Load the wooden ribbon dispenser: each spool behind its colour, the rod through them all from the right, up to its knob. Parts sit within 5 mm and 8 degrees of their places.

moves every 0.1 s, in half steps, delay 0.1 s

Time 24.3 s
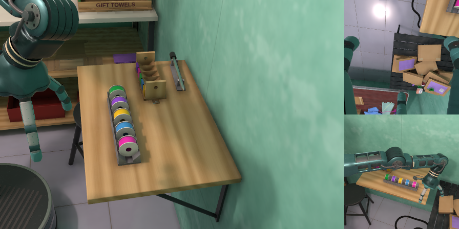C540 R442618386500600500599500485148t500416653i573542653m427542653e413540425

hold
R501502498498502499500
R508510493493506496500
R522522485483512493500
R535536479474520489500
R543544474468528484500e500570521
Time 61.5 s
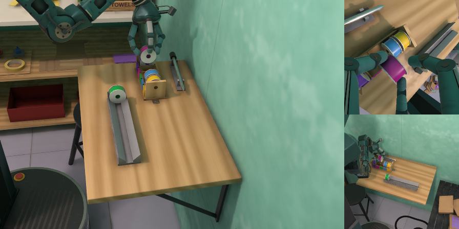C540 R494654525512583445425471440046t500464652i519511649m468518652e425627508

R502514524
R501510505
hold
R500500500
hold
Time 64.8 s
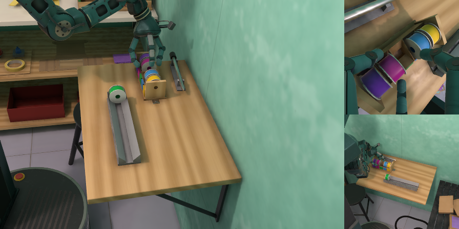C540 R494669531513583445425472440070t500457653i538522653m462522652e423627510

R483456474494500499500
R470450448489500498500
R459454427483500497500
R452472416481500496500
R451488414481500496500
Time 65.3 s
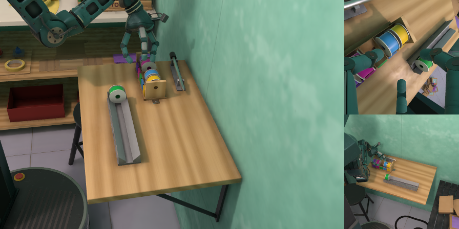C540 R487658518515577438425469442070t500457653i538522653m462522652e418631506

R451498414480502495500
R453504415480502495500
R453516417481500496500
R458526425483500497500
R470524448487500499500
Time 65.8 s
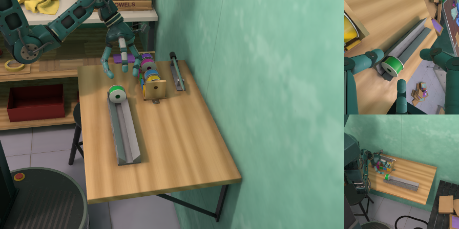C540 R474659495518565426423463448070t500457653i538522653m462522652e403638492

R484516472
R494508490497500498500
hold
hold
hold
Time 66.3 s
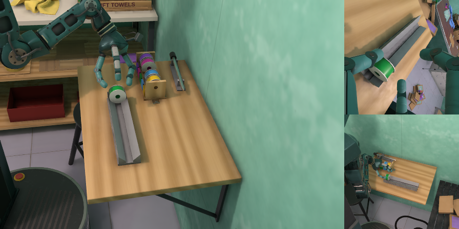C540 R471662490519561423423461450070t500457653i538522653m462522652e396639487

R500506500
R500514500501502503500
R499522502
R501526503t500503500i498499500m502499500
R500530500i495497499m504498499
R500528500t500502500i498499500m502499500
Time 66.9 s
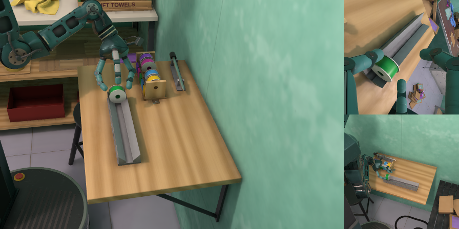C540 R471666490517562423423460451069t500457653i537522653m463522653e396639487

R500520500t500501500i499499500
R500512500t500505499i495497499m505497499
R500506500t500502500i498499500m502499500
Rt500502500i497498500m503498500
Rt500505499i494497499m506497499
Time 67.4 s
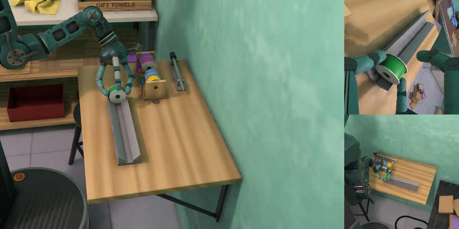C540 R471671490517562423423460451059t500461652i532519652m467519652e395639486

Rt500509498i490494497m510494497
Rm510494497
Rt500510498i493496498m512493497
Rt500510498
hold
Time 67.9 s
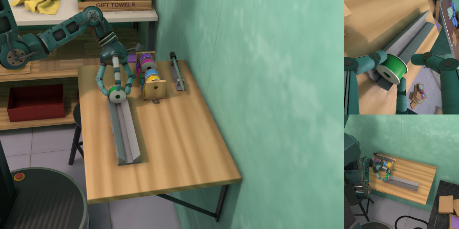C540 R471671490517562423423460451050t500463652i523513650m468518652e395639486

hold
hold
R500494500
R502486501
R508468509
R516452523
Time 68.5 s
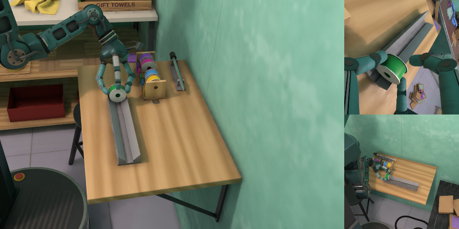C540 R471669490517562423423460451048t500463652i520512649m468518652e395639486

R535442548
R550440569
R559454578
R560470579
R559484578
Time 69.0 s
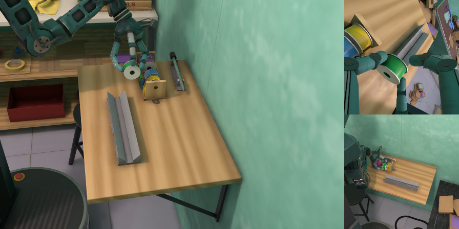C540 R483655506517561423423460451048t500463652i520512649m468518652e410635499

R555490576
R547498567503500499500
R537506552
R522510529
R508508509
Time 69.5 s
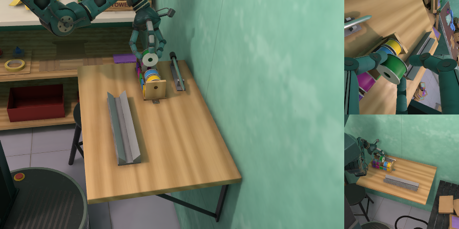C540 R495655523517562423422460451048t500463652i520512649m468518652e424625514

hold
R499502497
hold
hold
R500506500
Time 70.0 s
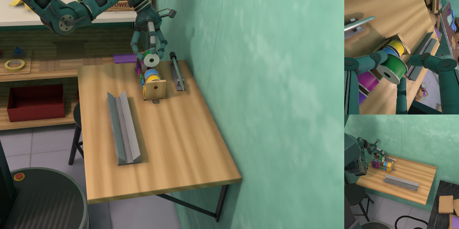C540 R496656523517562424422461451048t500463652i520512649m468518652e425625514

R500512500
R498522499
R500532500498500499500
R499538502
R499538502500498500500
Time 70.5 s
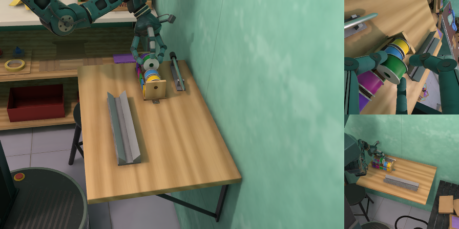C540 R496661523517561423422460451048t500463652i520512649m468518652e424625514

R500538500
R500534500
R500522500
R500512500t500507498m509495498
Rt500502499m503498499
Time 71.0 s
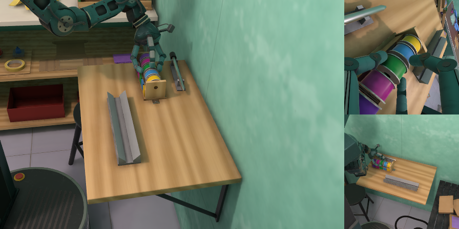C540 R496669523518561423423460450048t500463652i520512649m468518652e424625514

Rt500499500m499500500
Rt500499500i501501500m499501500
Rt500499500i502501500m498501500
R500502500t500498500i503502500m498501500
Rt500494500i508504501m495503500
Rt500493500i513507502m494503500
Rt500496500i512507503m497502500
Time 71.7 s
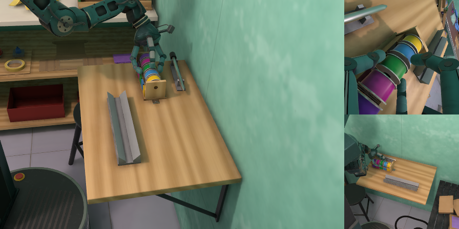C540 R496670523518562423423460450056t500459652i524514649m465520652e424625514

Rt500501500i509505502m500500501
Rt500502500m501499500
hold
hold
R500494500t500505500i495497500m505497500
R500488500t500511500i490494500m509495500
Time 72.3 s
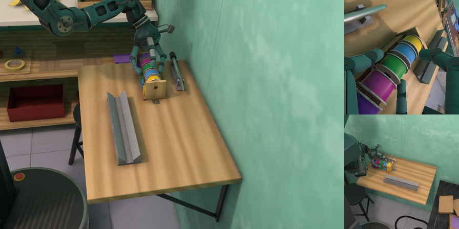C540 R496670523518562423423460450069t500457652i536521652m463522652e424625514

R502472501502496501500t500512500i490494500m510494500
R502458504503490502500t500501500i499500500m502499500
R509448512508476507500t500502499i498499499m505497498
R516450521512460512500t500506497i495497497m510494496
R522464526516446516500t500509497i492496497m511494496
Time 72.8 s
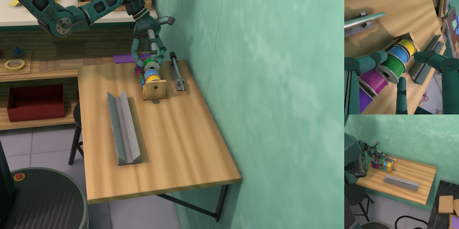C540 R497662525523565427429460442055t500463653i529517652m468519653e423626512

R524482530517438519500t500511497i492495498m512493497
R526498531515436522500i495497499
R528508532512436523500
R529514533508434526500
R528518535507434527500
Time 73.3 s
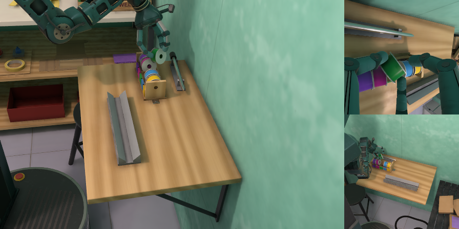C540 R504658533543579456478462410046t500465652i519511649m469518652e425628507

R529526533504436528500
R529532533501438526500
R527544529498442524500
R523550525497450521500
R513538517499468513500
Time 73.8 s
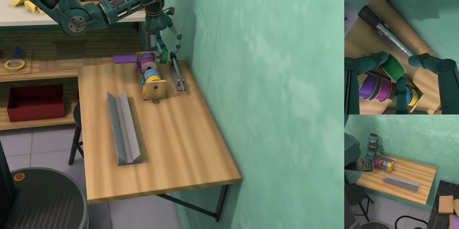C540 R512666543540590483540466415046t500465652i519511649m469518652e438619508

R505522507500486504500
R499510502499496502500
hold
R500498500
hold
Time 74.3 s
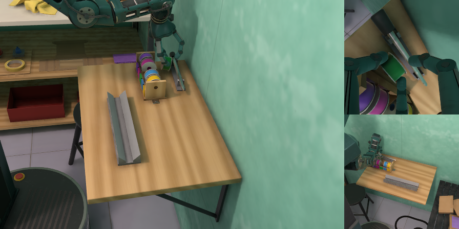C540 R513672545536592487555468423046t500465652i519511649m469518652e443614509

hold
R499492497501504498500
R495480493501512498500
R485456482505532496500
R478436471507552492500
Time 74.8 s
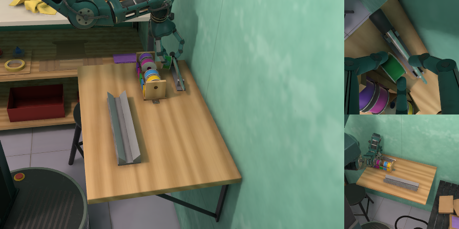C540 R513670545536592486551468420046t500465652i519511649m469518652e442615509

R471436462506566490500
R469444461505574487500
R468460460504576486500
R470474460501578487500
R470482460498578487500
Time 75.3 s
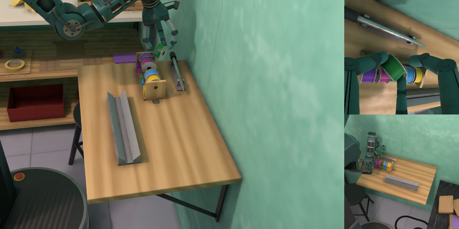C540 R506655535533590471494471404046t500465652i519511649m469518652e432624505

R470486460496576486500
R474498462495572485500
R476510465495564488500
R484514477495542493500
R491512488497522498500
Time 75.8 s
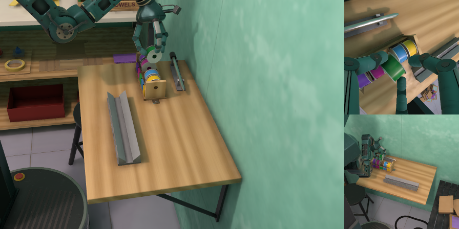C540 R498653524516586451432474431046t500465652i519511649m469518652e426627506

R498508496498508499500
R500502500
hold
hold
R498506499
R498514499
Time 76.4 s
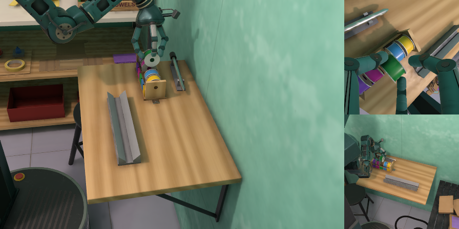C540 R497655522513585449426474439046t500465652i519511649m469518652e426627507

R498524499497500501500
R500532500
R499536502
R500538500
R500538500
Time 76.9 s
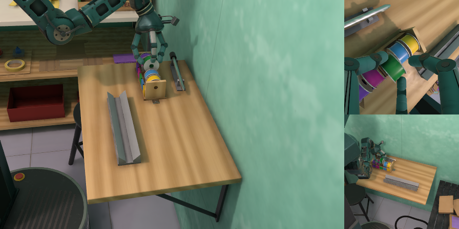C540 R496662522513584447426473439046t500465652i519511649m469518652e424628506

R500534500
R500522500500500500500
R500512500t500507498m509495497
Rt500502499m503498499
Rt500499500m499500500
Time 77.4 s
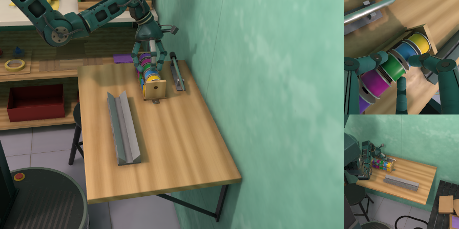C540 R496669522512584447426473439046t500465652i519511649m469518652e423629505

Rt500499500i501501500m499501500
Rt500499500i502501500m499501500
Rt500498500i503502500m498501500
Rt500494500i508505501m495503500
Rt500491500i514508503m494503500
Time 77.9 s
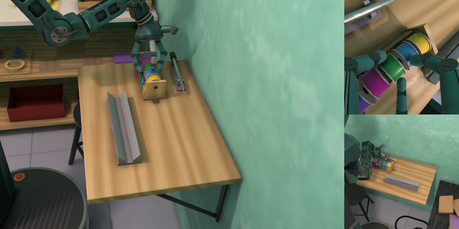C540 R496669522512584447426473439052t500462652i522513649m466520653e423629505

R500500500t500495500i513507503m497502500
Rt500499500i509505502
hold
hold
R500496500t500501500i502501500
R500488500
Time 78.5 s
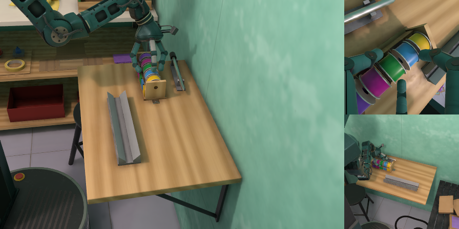C540 R496670522512584447426473439070t500456652i536521652m462522653e423629505

R502474501500498500500
R504460505502492501500
R510452515502474504500
R515452522503458506500t500502500i498499500m503499500
R521464528503446511500t500508500i493496500m507496500
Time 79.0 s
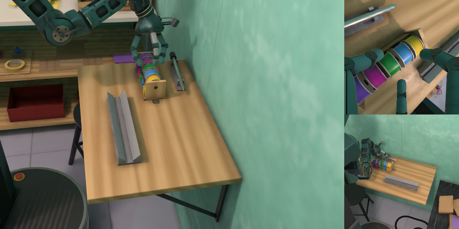C540 R497662524516585450432473432070t500457652i537522652m462522653e424628505

R525480533504438514500t500512500i490494500m511494500
R528498535504434514500t500512500i490494500m510494500
R528510535502432513500t500502500i497498500m504498499
R528516535500434512500t500505498i493496498m508495497
R527518537499434513500t500502500i498499500m502499500
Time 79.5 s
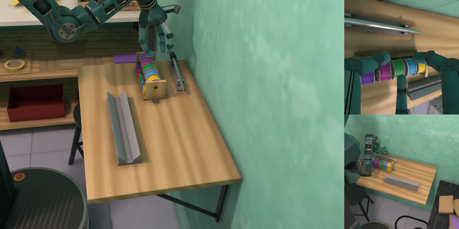C540 R504658533531589466483470406046t500469652i527516652m473516652e430625505

R528526535497434512500t500503500i497498500m503498500
R528536535496434511500t500505499i495497499m505497499
R524548530496440511500t500500501i500500501m501500500
R520550525497450510500m498501501
R513538517498468503500
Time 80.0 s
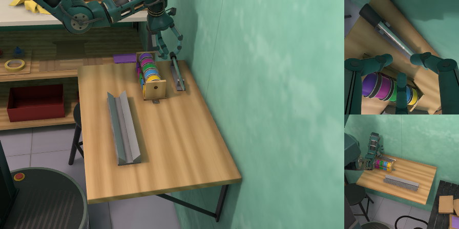C540 R512667543536592483542468415034t500474651i522513651m479512651e440618508

R507520508499486502500t500499500
R501508503500496500500
hold
hold
R500500500
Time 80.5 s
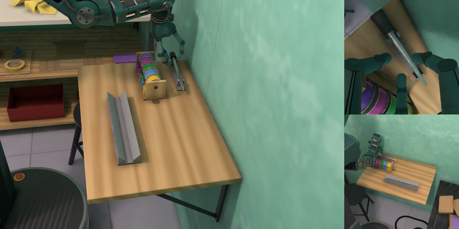C540 R513672545536592488555468423040t500471653i524514652m476514652e443614509

hold
R502506501
R504510500
R508518502
R511524502
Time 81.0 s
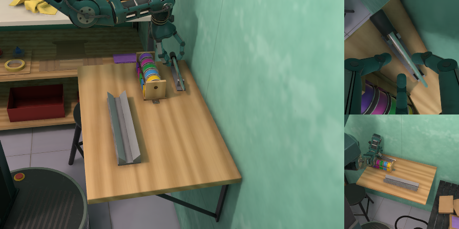C540 R514674545536592488554468422040t500471652i524514652m476514652e444614509

R511528502
R511526502500498500500t500502500i499499500m501499500
R506520501t500504499i494497498m505497498
R504510500t500502500i499499500m501499500
Rt500505498i494497498m506497498
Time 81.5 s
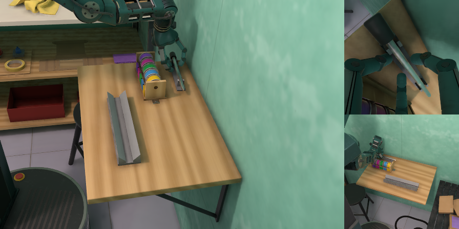C540 R517680546536592488555468423034t500474652i522512652m478513651e447610510

Rt500499500i502501501m499501501
Rt500501501i499500501m500500501
Rt500502501i498499501m502499501
Ri496498500
Rt500505500i496497500m504498500
Rt500505500i496498500m504498500
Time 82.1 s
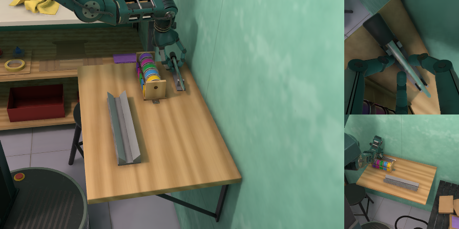C540 R517680546536592488555468423027t500478652i518511652m481511652e447610510

Rt500505500i496498500m504498500
Rt500505500i500500499m504498500
Rt500505500i501500499m504498500
R498502499t500505500i501500500m504498500
Rt500505500m504498500
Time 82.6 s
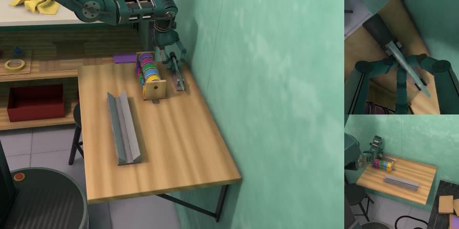C540 R517680546536592488555468423017t500486652i518510652m486508652e447610510

R500500500t500505500m504498500
Rt500505500m504497500
Rt500500499m505497500
Rt500499500m505497500
Rt500501499i498499499m501499499
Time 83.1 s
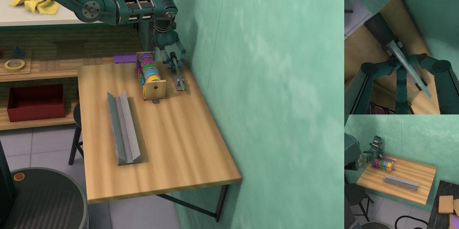C540 R517681546536592488555468423011t500490652i519511653m492505653e447610510

Rt500508497i490494495m508495494
Rt500514493i482490491m515491489
Rt500516491i478487487m519489486
hold
Rt500514492
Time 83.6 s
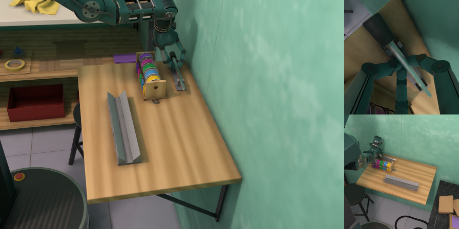C540 R517681546536592488555468423006t500493651i517510652m494503651e447610510

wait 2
R499492497
R500482493504500498500
R499464481507500492500
R498450468508498486500
R492450449512490479500
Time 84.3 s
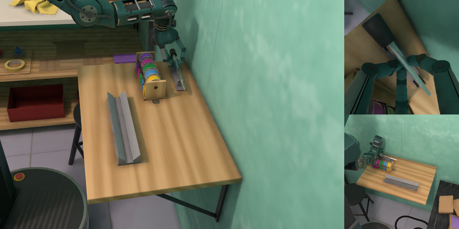C540 R517677544539592490554469422005t500494651i517510652m494503651e444614508

R493458433516482472500
R491466423515472467500
R493472417510462462500
R493474417502452462500
R494474418493448461500
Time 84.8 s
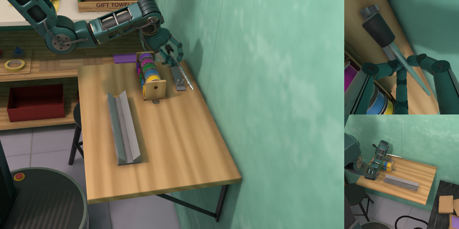C540 R515665527561578512561463430005t500494651i517510652m494503651e429629492

R494474418484446460500
R494474418475446463500
R495474421469450466500
R497472422462452466500
R498472420456454468500
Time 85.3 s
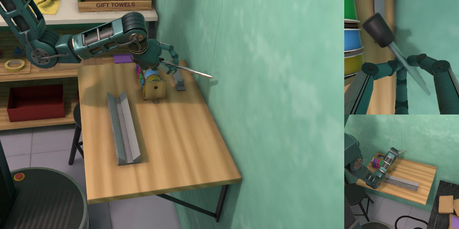C540 R514658505573559535568432472005t500494651i517510652m494503651e421633481

R498472420454458468500
R498470420448460470500
R498468420443460474500
R499468418441460477500
R500468421440460479500
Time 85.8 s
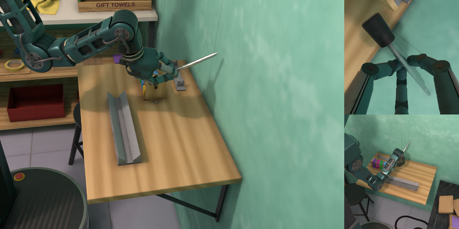C540 R513650484574555539546417532005t500494651i517510652m494503651e420633476

R500470424438458483500
R501470427436458486500
R500474437436456491500
R500478452438452496500
R502484469439448501500
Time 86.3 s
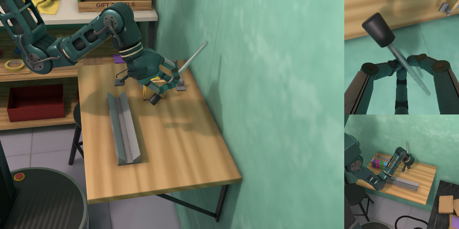C540 R512642463567566533511447584005t500494651i517510652m494503651e423632473

R504490481441444505500
R506496494447440511500
R506498501453438514500
R505498503461440515500
R503498502471446513500
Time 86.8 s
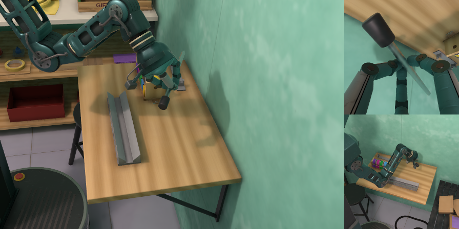C540 R513640458546585525463493593005t500494651i517510652m494503651e428629472

R502498501481454510500
R500500500488464505500
R500498500495478501500
R500500500499488502500
R500500500500494500500
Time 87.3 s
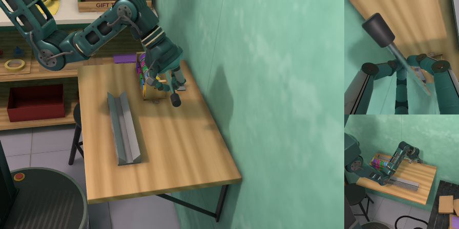C540 R513640458530592524431504572005t500494651i517510652m494503651e432627471

R500502500
R499510502
R499520502
R498538503
R498556503
